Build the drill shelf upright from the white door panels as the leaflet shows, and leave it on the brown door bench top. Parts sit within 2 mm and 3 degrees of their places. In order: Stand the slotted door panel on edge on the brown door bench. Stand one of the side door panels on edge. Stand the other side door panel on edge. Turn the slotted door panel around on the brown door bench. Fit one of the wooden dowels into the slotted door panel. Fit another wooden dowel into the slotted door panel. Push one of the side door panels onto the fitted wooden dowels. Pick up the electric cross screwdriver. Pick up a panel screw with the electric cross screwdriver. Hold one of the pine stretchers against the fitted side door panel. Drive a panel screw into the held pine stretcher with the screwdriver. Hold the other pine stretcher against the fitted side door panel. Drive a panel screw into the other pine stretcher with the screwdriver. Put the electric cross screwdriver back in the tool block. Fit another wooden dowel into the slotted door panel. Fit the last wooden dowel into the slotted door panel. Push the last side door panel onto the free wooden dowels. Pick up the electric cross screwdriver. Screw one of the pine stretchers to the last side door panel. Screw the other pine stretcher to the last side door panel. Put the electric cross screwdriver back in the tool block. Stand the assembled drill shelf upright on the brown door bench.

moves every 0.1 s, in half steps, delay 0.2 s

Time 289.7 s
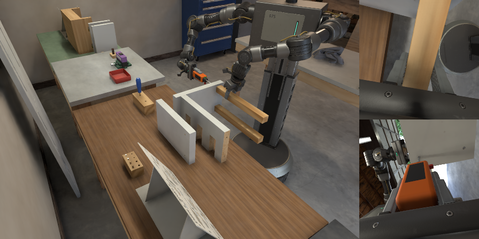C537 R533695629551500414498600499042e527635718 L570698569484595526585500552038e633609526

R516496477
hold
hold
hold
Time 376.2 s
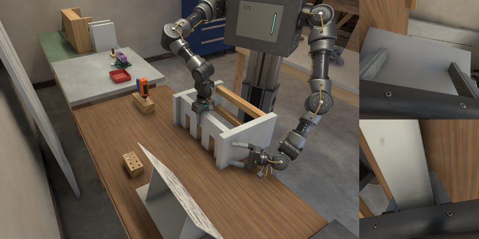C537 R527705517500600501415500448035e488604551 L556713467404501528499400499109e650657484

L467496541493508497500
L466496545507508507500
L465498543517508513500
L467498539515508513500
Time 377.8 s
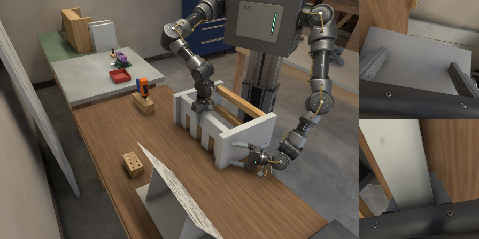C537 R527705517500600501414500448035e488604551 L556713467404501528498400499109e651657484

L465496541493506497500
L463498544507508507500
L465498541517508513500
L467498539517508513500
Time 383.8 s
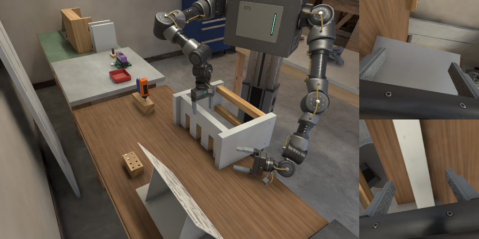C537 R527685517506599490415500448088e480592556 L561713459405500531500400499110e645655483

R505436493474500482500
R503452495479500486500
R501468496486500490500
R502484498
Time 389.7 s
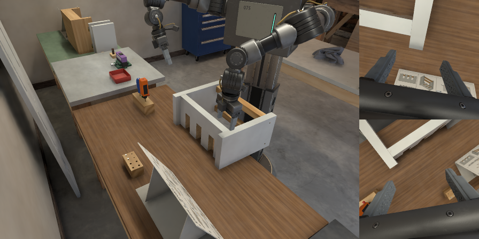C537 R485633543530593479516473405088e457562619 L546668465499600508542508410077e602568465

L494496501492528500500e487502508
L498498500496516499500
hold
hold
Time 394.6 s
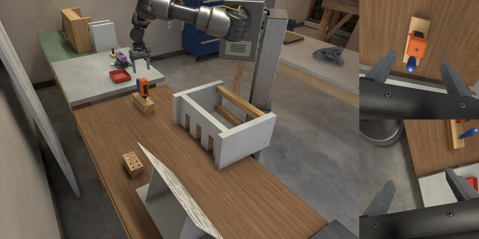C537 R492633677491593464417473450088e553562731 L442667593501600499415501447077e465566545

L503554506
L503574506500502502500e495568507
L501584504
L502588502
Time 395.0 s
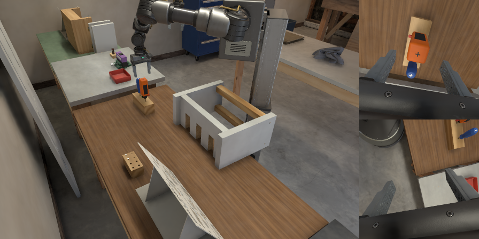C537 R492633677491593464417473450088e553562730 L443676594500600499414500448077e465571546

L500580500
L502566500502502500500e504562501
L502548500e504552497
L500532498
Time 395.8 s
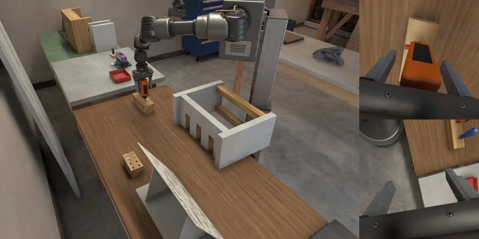C537 R492633676491593464417473450088e553563731 L443698595501600500414501449077e466594549

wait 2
L500498500500500500460
L500498500500500500460
L500500500500500500460
hold
L500500500500500500460
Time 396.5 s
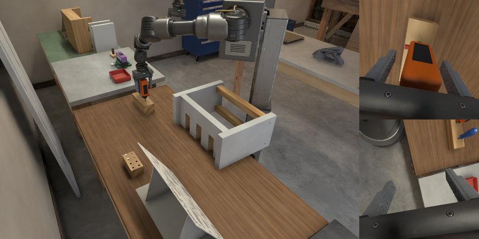C537 R492633677491593464417473450088e553563730 L443698595500600500414500449077e466594549

L500500500500500500460
L500500500500500500490
L500500500500500500490
L500500500500500500490
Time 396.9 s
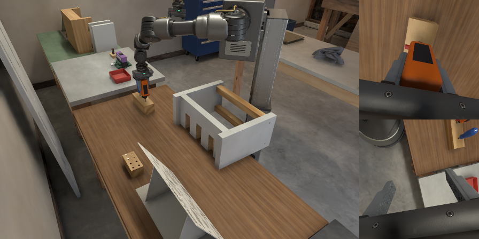C537 R492633677491593464417473450088e553563731 L443699595500600500414501449042e466594549

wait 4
L500490500
L500480500
L500462500
L502448500
L502434500
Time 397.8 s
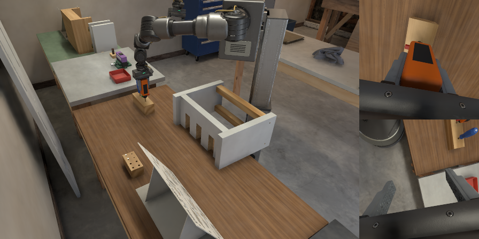C537 R492633677491593464417473450088e553563730 L443697595501600500414501449042e466593549

L502428498
L501424494
L501426486500502500500
L505436464500508500500
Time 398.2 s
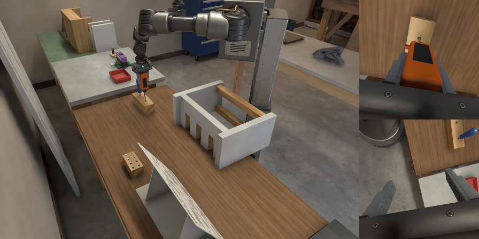C537 R492633677491593464417473450088e553563730 L443685595500600500414500449042e464584546

L510450437500514500500
L514468404500520500500
L516482379500524500500
L521492364500528498500e499470376
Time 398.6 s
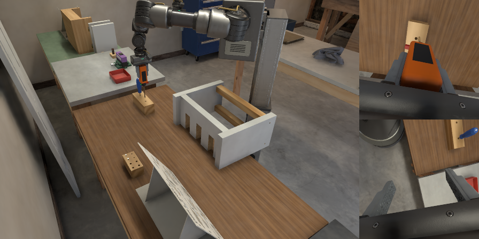C537 R492633677491593464417473451088e553563731 L444673588500600500411500454042e462574537

L523494361500530498500e507474377
L523494361500530500500e517478373
L522496359500530500500e525496363
L522496359500530498500e534508359
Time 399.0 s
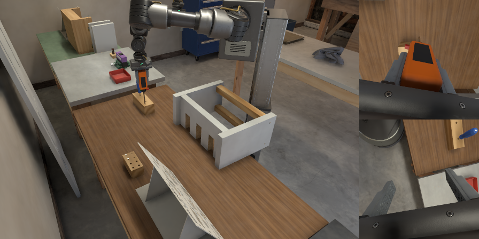C537 R492633676491593464417473450088e553562731 L447670562500600500404500471042e461568512

L522496359500530498500e545516361
L522496359500530500500e556520365
L523496361500528500500e567522369
L521496362500528500500e575522380
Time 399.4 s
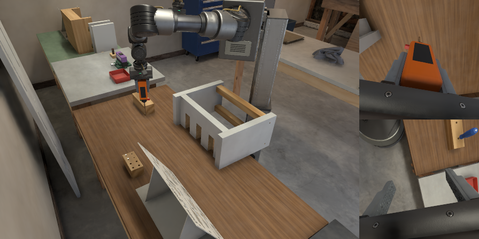C537 R492633677491593464417473451088e553562731 L451670534500600501400500492042e468568484

L521496362500530500500
L521496372500528500500
L519496386500524500500
L515498416500518498500
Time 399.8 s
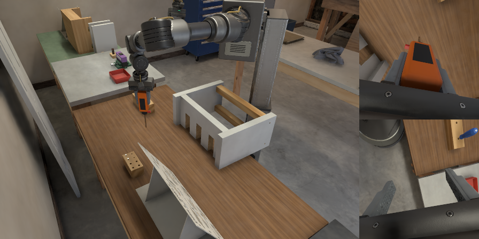C537 R492633676491593464417473450088e553563731 L454670506500600502401500512042e482573458

L508496448500512500500
L503498475498506500500
hold
hold
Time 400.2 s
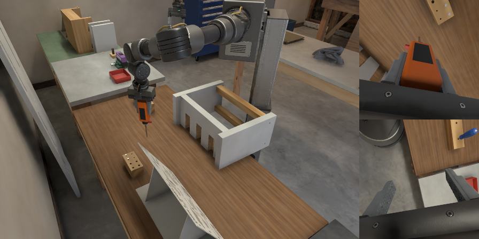C537 R492633676491593464417473450088e553563731 L457669487501600502403500526042e494575446

hold
hold
L493500495
L482502489
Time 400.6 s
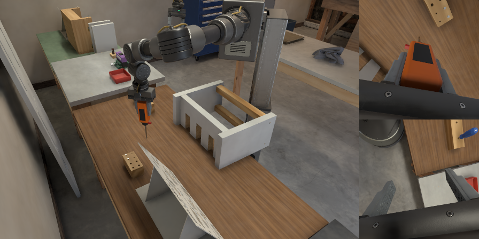C537 R492633677491593464417473451088e553563731 L457669486500600501404500527042e495575445

L466506484
L453510478
L441516470
L432518466
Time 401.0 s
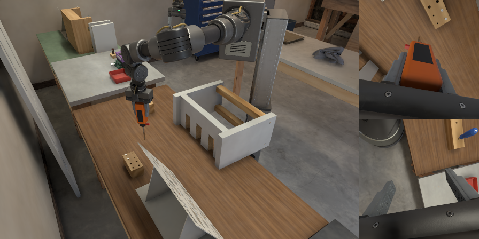C537 R492633676491593464417473450088e553563730 L455670485501600501404500527042e494575446

L432520464e467502531
L435520468e464504535
L448522471
L462522481
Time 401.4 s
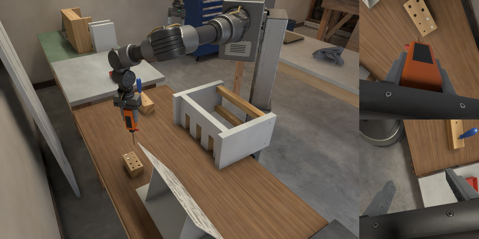C537 R492633676491593464417473450088e553563730 L442674479501600502404500526042e488576452

L477524488
L489520496
L497516496
L500508500
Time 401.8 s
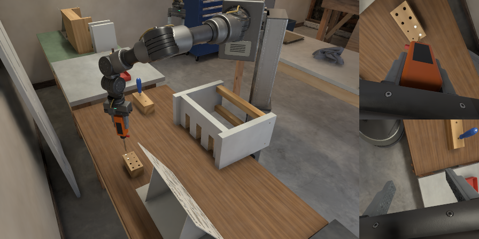C537 R492633676491593464417473450088e553562731 L432680474501600502404500527042e483579457

hold
hold
hold
L502498500
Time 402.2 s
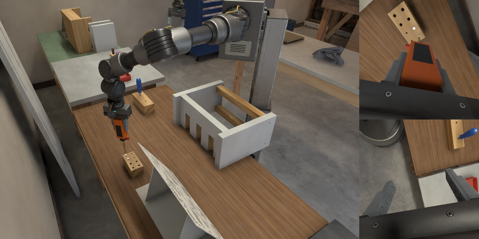C537 R492633676491593464417473450088e553562731 L432682474500600501404500527042e482580458

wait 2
L500500500
L500502502500502500500
L500504502
L500506502
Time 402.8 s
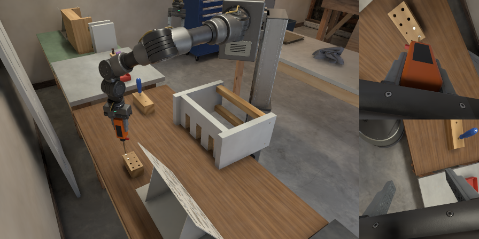C537 R492633676491593464417473450088e553562731 L432682474500600501404500527042e482580458

L502506500
L502506500
L502504500
L500504502
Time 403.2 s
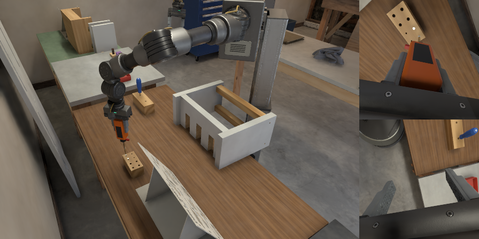C537 R492633676491593464417473450088e553562731 L432684474500600501404500527042e481581458

hold
L500504500
hold
hold
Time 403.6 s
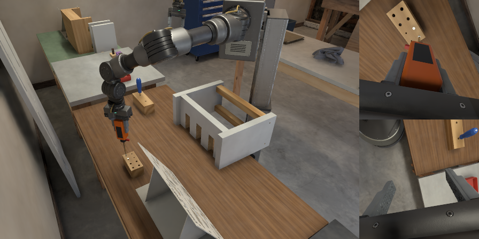C537 R492633677491593464417473450088e553562731 L432684474500600501404500527042e481582459

hold
hold
hold
hold
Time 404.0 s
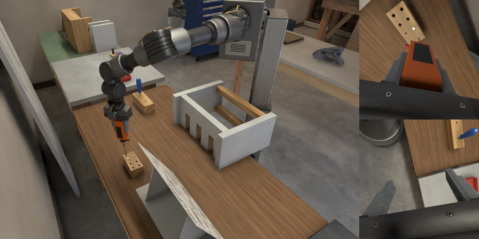C537 R492633677491593464417473450088e553562731 L432684474500600501404500527042e481582458

hold
hold
L502500500
L502492498
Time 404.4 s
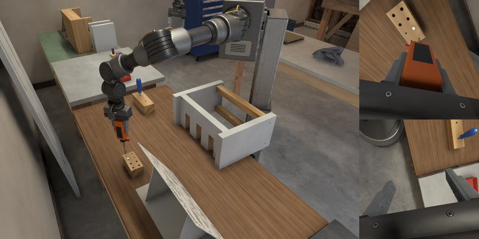C537 R492633677491593464417473450088e553562731 L432684474500600501404500527042e481582458

L500482498
L500470500
L500458502
L500448502
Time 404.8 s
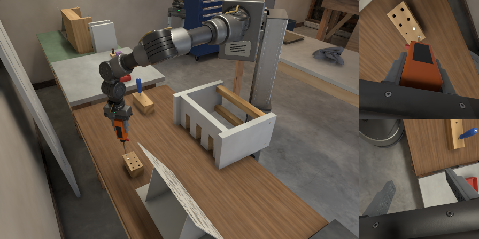C537 R492633676491593464417473450088e553562731 L432683474500600501404500527042e482581458

L502438500
L502438498
L500440498
L500452500
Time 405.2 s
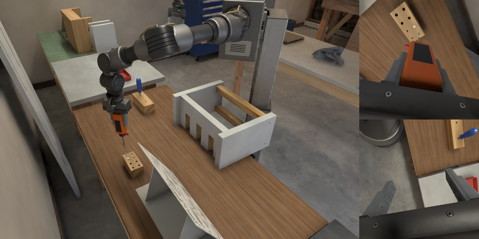C537 R492633676491593464417473450088e553562731 L432674474500600501404500527042e484576456

L500464502
L500478502
hold
hold
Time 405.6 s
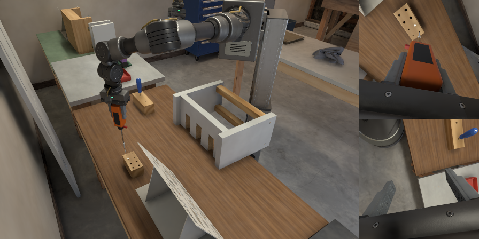C537 R492633676491593464417473450088e553562731 L432664474500600501404500527042e485572455

hold
R497508484500502498500 L505494503500492498500
R490518467501502496500 L507490507501482496500
R480534439502504491500 L512486512501470494500
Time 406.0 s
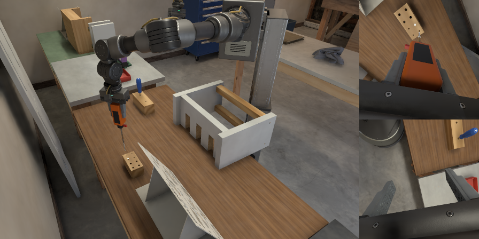C537 R492633676491593464417473450088e553562731 L432663474500600501404500527042e485571455

R472546416502508489500 L517484515502458491500
R466558395502510487500 L520480519502448489500
R464564383502510487494e391524427 L523478522502442487500e499490504
R463566379501510486500 L525476524501440486500
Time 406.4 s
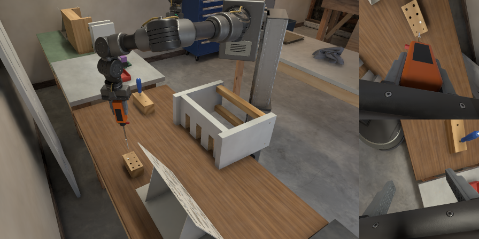C537 R488639666495594465415478453088e541564725 L434661476504600502400504508042e485571455

R463566381501510486490 L525474524501440486500
R463566379503510485500 L525474524502440487500e506486497
R463564379503510485500 L525476526502438487500e509482494
R465560389502510487500 L525476524502438487500e512490490
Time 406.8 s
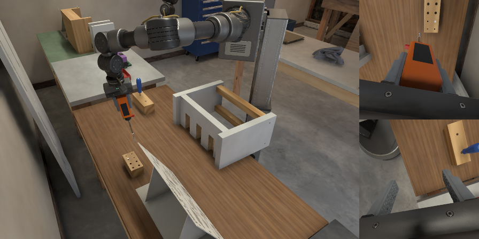C537 R480652642503594466410488459078e519570709 L439657480512599507406513467042e485570455

R469554400502508489500 L525476524501438486500e511488492
R478540425500506492500 L525474526504440487500e512492490
R485526452501504496500 L525476526502440487500e517494484
R494512479 L525480526502438487500
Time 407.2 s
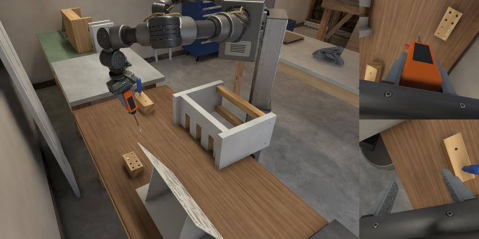C537 R473665619510594468407498464078e503579687 L443653485516598514430521431042e487567454

R499504494 L524484528502440487500
L523490526503440485500
L521494525501440486500
L521496525502438487500
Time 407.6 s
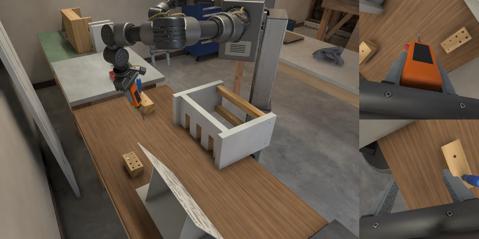C537 R471668612512594468406500466078e499582680 L448649490517596522467527409042e491567450

L521496525502438487500
L523496524504438487500
L523496526503440485500
L526496528504444479500
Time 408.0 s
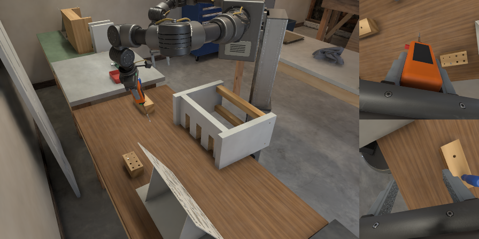C537 R470669612512594468406500466078e499582680 L452649494515595529504528404042e495571445

L528496531505448473500
L533496534509454464500e503504495
L538496540513460459500e498504500
L542494541516464454500e496508503
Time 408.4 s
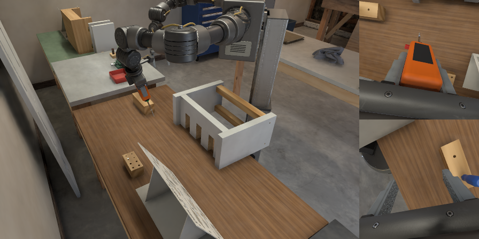C537 R471668612512594468406500466078e499582680 L458648500514592537550526417042e499574442

L545492542517464450500
L542490541517466450500
L540492541517466450500
L538492542517464452500
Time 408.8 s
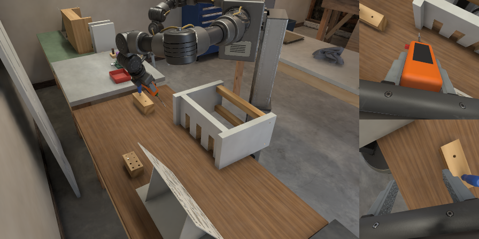C537 R470669612512594468406500466078e499582680 L466647508529581551576513437042e499576442

L540494541517464450500
L540508541517464450500
L538526542517466452500
L534550538516466454500
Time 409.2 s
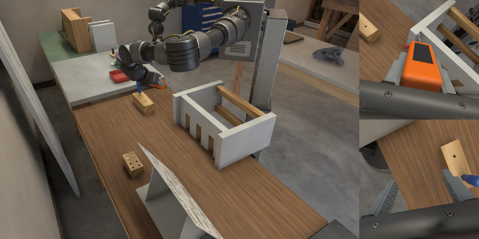C537 R470668612512594468406500466078e499582680 L474646516540562568590489457042e501581440

L529564533515470461500
L521562525511476470500
L515546515508484480500
L508524509504492489500
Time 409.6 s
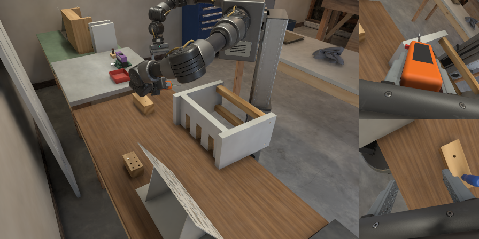C537 R471668612512594468406500466078e499582680 L481655524539542582590463476042e504589438

hold
L502500502
hold
hold
